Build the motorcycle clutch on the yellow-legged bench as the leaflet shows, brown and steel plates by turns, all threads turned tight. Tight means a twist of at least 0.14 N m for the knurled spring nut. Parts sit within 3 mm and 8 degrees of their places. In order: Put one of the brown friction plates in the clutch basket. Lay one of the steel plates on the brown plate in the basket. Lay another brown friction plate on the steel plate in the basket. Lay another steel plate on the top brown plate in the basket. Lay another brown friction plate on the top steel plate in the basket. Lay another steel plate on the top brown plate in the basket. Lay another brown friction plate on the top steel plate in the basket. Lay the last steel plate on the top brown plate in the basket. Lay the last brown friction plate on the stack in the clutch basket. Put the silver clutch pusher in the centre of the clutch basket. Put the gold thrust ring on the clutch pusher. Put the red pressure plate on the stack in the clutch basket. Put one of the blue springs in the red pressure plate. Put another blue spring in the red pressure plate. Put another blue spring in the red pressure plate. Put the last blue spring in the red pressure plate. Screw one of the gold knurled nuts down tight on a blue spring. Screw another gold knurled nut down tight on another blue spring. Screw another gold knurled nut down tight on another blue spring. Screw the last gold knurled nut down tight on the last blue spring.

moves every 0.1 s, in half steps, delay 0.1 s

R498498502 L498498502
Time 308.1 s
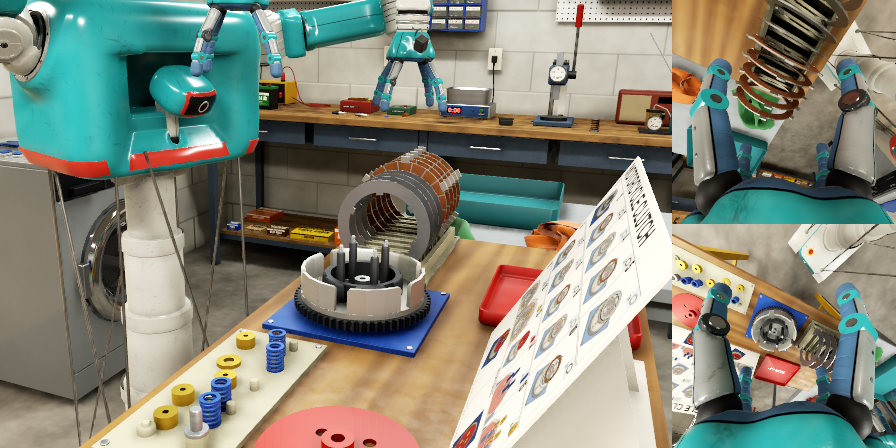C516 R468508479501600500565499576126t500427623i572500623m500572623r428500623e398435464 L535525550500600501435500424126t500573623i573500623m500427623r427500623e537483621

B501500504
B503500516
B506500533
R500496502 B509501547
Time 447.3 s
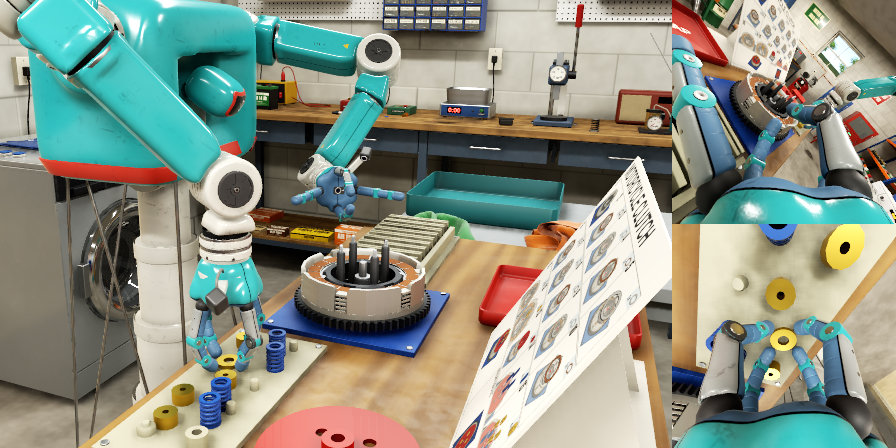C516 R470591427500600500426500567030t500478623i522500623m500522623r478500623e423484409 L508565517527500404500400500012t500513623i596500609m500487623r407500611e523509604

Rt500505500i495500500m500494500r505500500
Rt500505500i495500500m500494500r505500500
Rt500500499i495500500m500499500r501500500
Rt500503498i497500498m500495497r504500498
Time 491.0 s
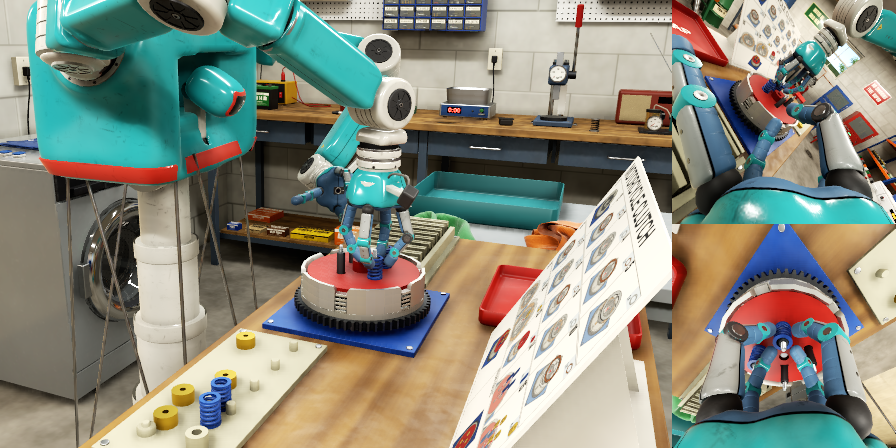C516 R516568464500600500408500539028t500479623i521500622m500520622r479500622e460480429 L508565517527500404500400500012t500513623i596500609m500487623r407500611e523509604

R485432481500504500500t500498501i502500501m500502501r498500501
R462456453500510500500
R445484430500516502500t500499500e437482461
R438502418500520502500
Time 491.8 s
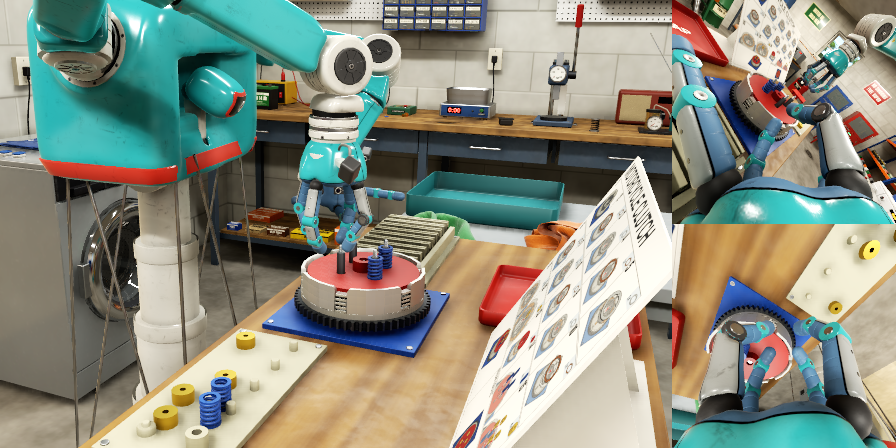C516 R497559439500600500419500558033t500477623i523500623m500523623r477500623e433475414 L508565517527500404500400500012t500513623i596500609m500487623r407500611e523509604

R438510418500524500500
R438510418500524500500
R440514420500524500500e439502489
R440526422500524502500
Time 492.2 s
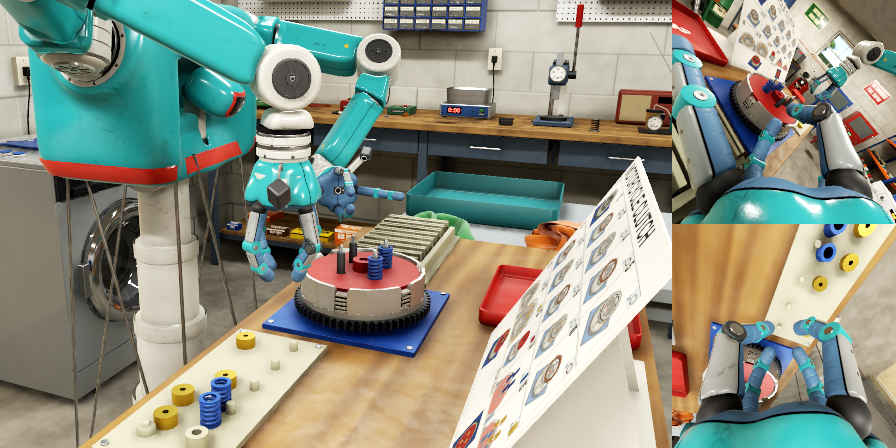C516 R484562420500600500431500572033t500477623i523500623m500523623r477500623e417476410 L508565517527500404500400500012t500513623i596500609m500487623r407500611e523509604

R449540432500520500500
R458556445500514500500
R469556458498508500500
R480542475
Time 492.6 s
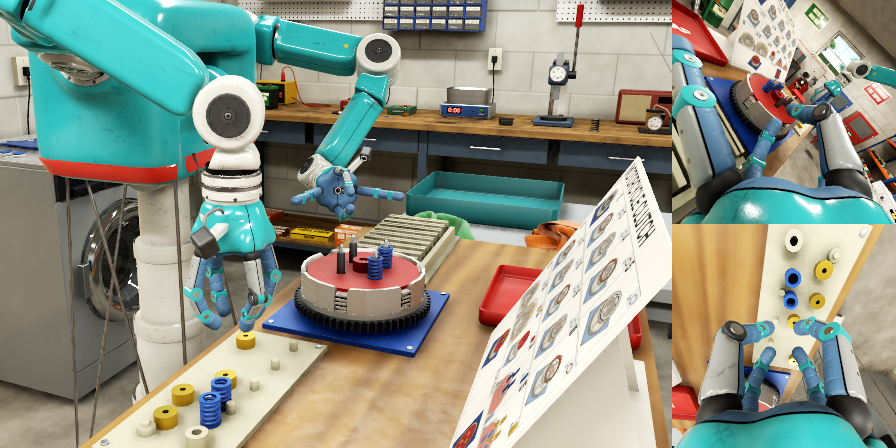C516 R473573406500600500441500581033t500477623i523500623m500523623r477500623e412480409 L508565517527500404500400500012t500513623i596500609m500487623r407500611e523509604

R489522489500500500500
R496508496
R498502500
hold
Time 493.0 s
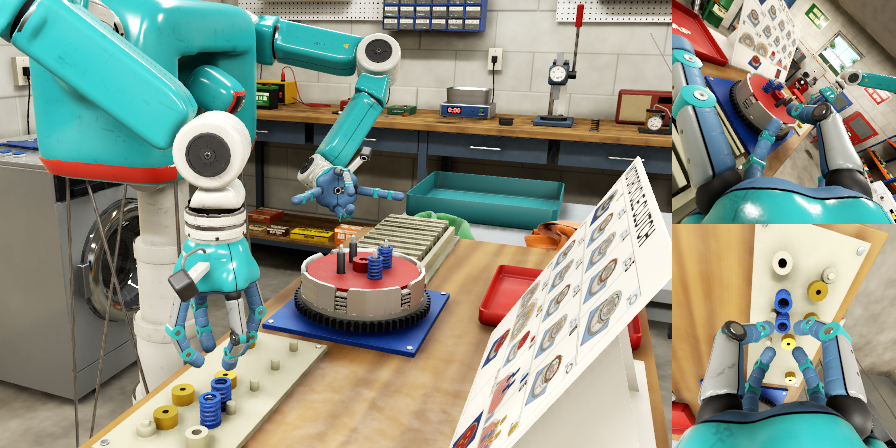C516 R472577404500600500441500581033t500477623i523500623m500523623r477500623e413481409 L508565517527500404500400500012t500513623i596500609m500487623r407500611e523509604

hold
hold
R500512500
R500526500
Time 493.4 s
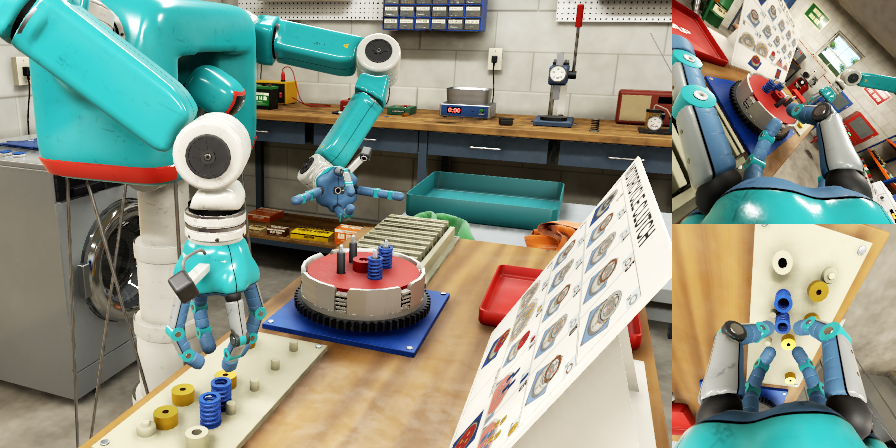C516 R472579404500600500441500581033t500477623i523500623m500523623r477500623e414481409 L508565517527500404500400500012t500513623i596500609m500487623r407500611e523509604

R498532500
R498530500
R498526500
R498520500
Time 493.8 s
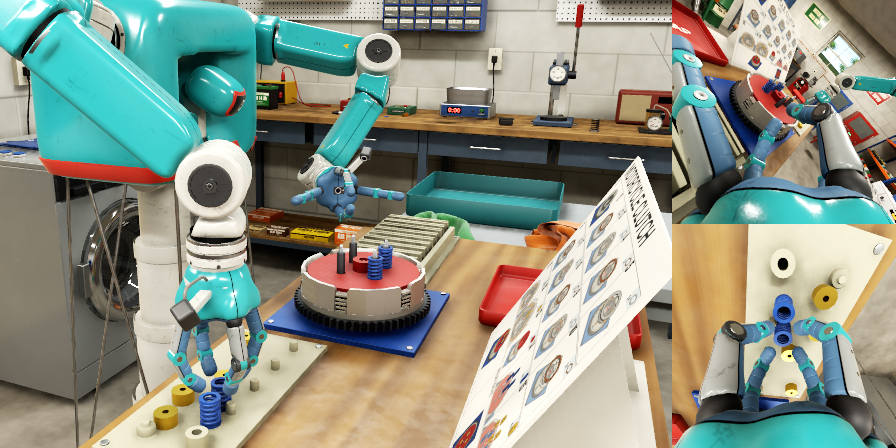C516 R472586404500600500441500581033t500477623i523500623m500523623r477500623e417485408 L508565517527500404500400500012t500513623i596500609m500487623r407500611e523509604

R498510500
hold
hold
Rt500504500i496500500m500495500r505500500
Rt500505500i495500500
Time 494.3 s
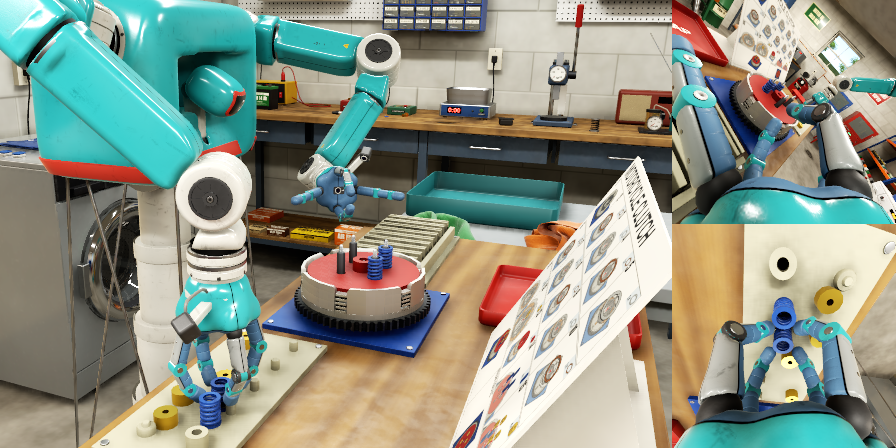C516 R472588404500600500441500581031t500478623i522500623m500522623r478500623e418485408 L508565517527500404500400500012t500513623i596500609m500487623r407500611e523509604

Ri495500500m500494500r506500500
Rt500505500i494500500m500494500r506500500
Rt500505500i495500500r505500500
Rt500501500i498500499m500498499r502500499
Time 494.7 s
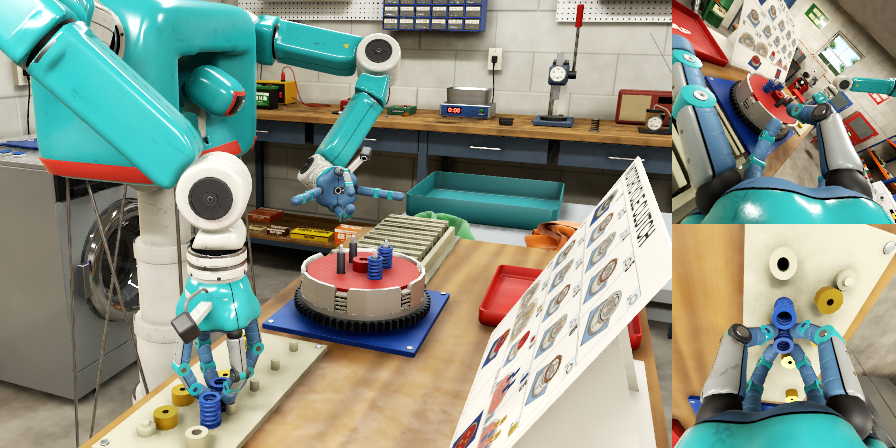C516 R472587404500600500441500581020t500483623i516500624m500516624r484500624e418485408 L508565517527500404500400500012t500513623i596500609m500487623r407500611e523509604

Rt500504498i493500497m500492496r508500496
Rt500508495i488500493m500486492r513500492
R498494500t500511494i484500491m500484491r516500491
R498474500i485500492
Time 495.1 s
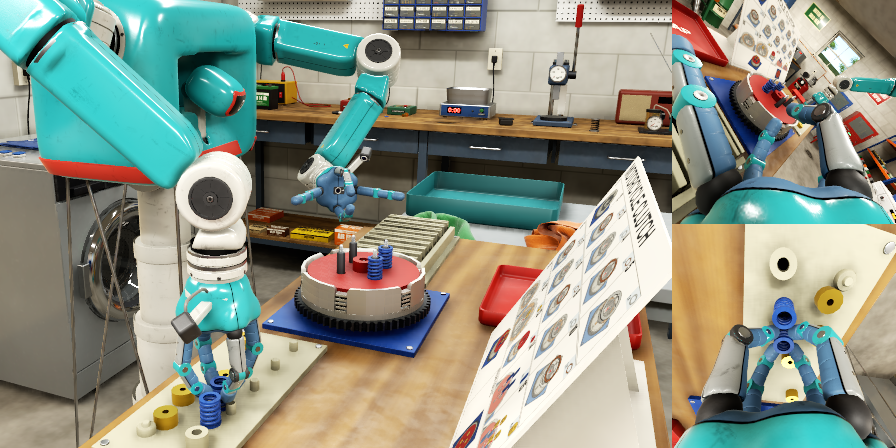C516 R472587404500600500441500581017t500484622i515500622m500514622r485500622e417485408 L508565517527500404500400500012t500513623i596500609m500487623r407500611e523509604

R500450502
R498422502
R500400504500496500500e460462507
R507398517500488500500e469464508
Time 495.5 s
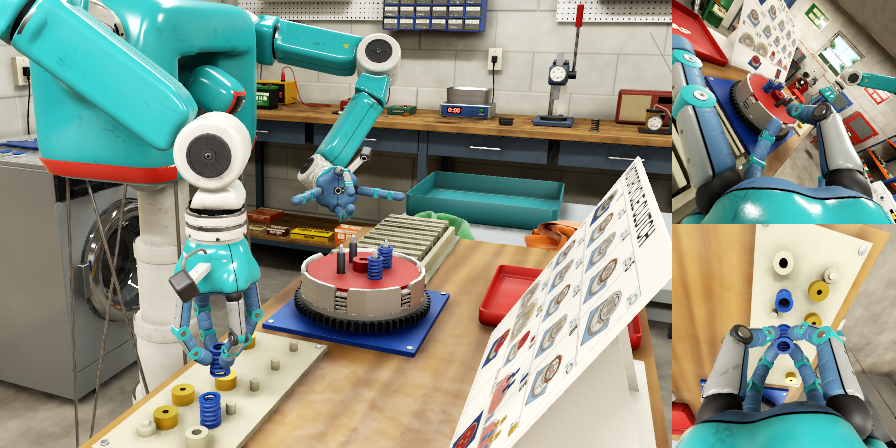C516 R472572404500600500441500580016t500485622i515500622m500514622r485500622e410479409 L508565517527500404500400500012t500513623i596500609m500487623r407500611e523509604

R517408537500482500500
R529434562500478500500
R538462583500478500500
R545480593500478502500
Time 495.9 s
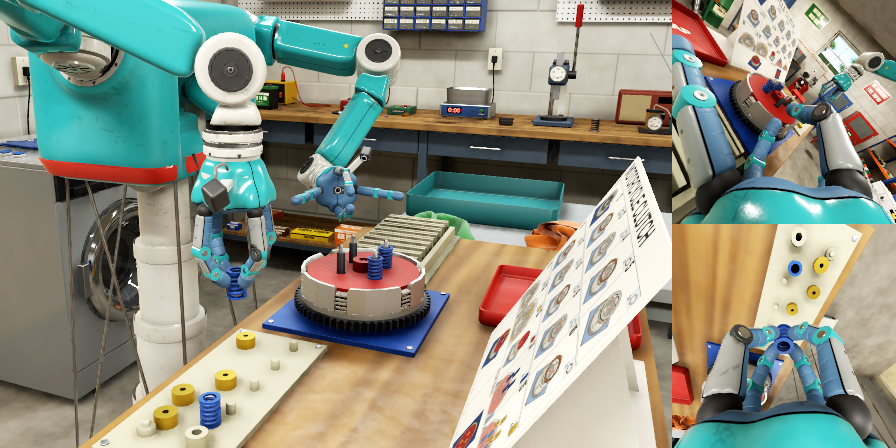C516 R478557416501600499429501570016t500485622i515500622m500514622r485500622e411475410 L508565517527500404500400500012t500513623i596500609m500487623r407500611e523509604

R547490597500478502500
R545494597502480500500e569488513
R545492597502480500500
R545492597500480500500
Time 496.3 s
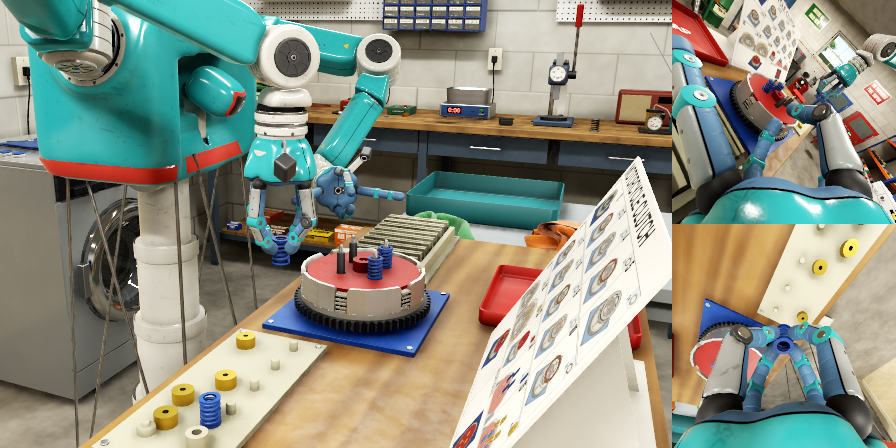C516 R488556438500600500419500558016t500485622i515500622m500514622r485500622e426473413 L508565517527500404500400500012t500513623i596500609m500487623r407500611e523509604

R545494597500480498500
R545492595500478498500
R545492597500478500500e583494542
R545492597502482500500e580490548
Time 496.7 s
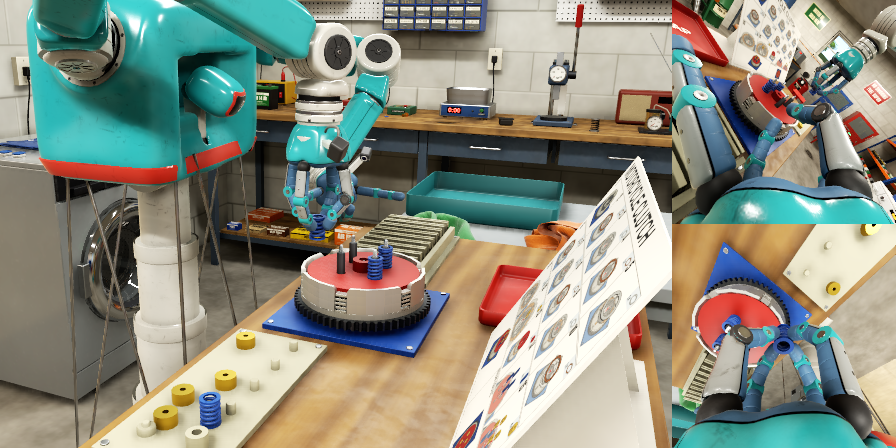C516 R499555462500600499410500543016t500485622i515500622m500514622r485500622e444472421 L508565517527500404500400500012t500513623i596500609m500487623r407500611e523509604

R545494595502486500500
R541500587500490500500
R534510574500494498500
R520516547
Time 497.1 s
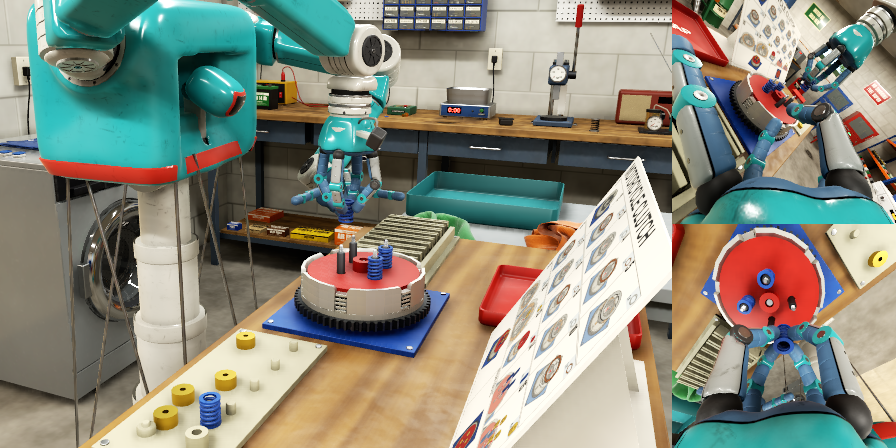C516 R507556478500600500407500537016t500485622i515500622m500514622r485500622e460472432 L508565517527500404500400500012t500513623i596500609m500487623r407500611e523509604

R507520517
R500514502500500500500
R498506500
hold
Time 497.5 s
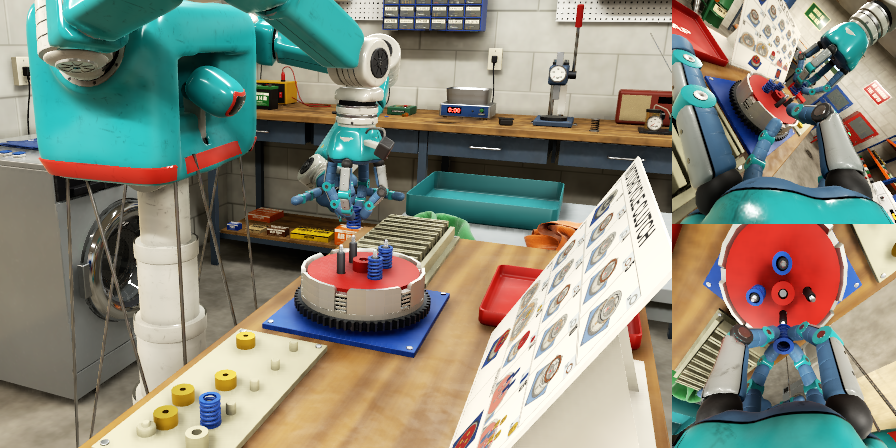C516 R508559481500600500407500536016t500485622i515500622m500514622r485500622e463474434 L508565517527500404500400500012t500513623i596500609m500487623r407500611e523509604

hold
R498498500i486499493m500486493r514499493
hold
hold
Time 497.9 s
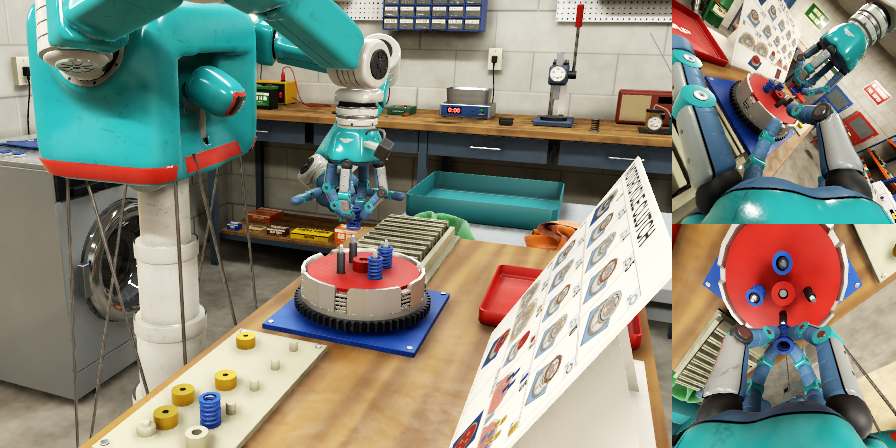C516 R508559481500600500407500536016t500485622i515500622m500514622r485500622e463474434 L508565517527500404500400500012t500513623i596500609m500487623r407500611e523509604

hold
R498500500
R498504500
R498508500
R500508500
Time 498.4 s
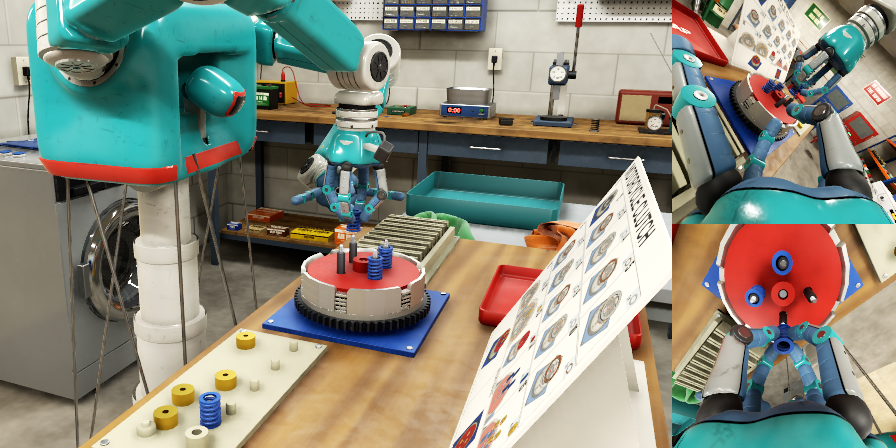C516 R508561481500600500407500536016t500485622i515500622m500514622r485500622e463475434 L508565517527500404500400500012t500513623i596500609m500487623r407500611e523509604

R500508500
R498508500
R498508500
R498508500
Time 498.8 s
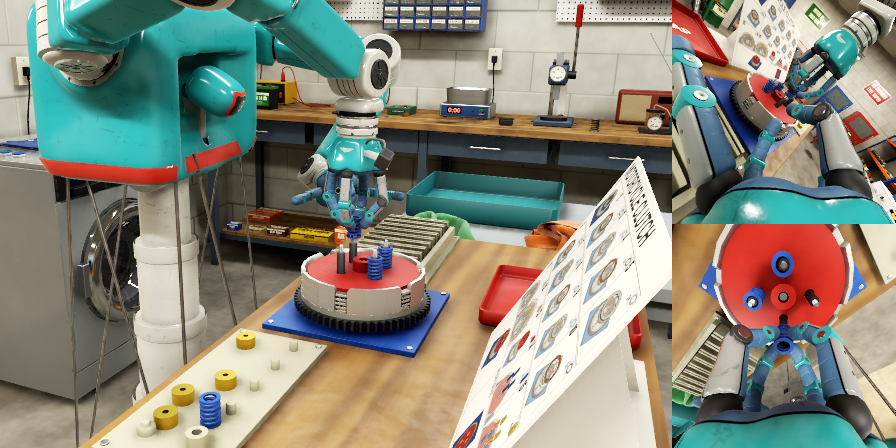C516 R509563480500600500407500536016t500485622i515500622m500514622r485500622e464477434 L508565517527500404500400500012t500513623i596500609m500487623r407500611e523509604

R498508500
R498508502
R498508502
R498510500
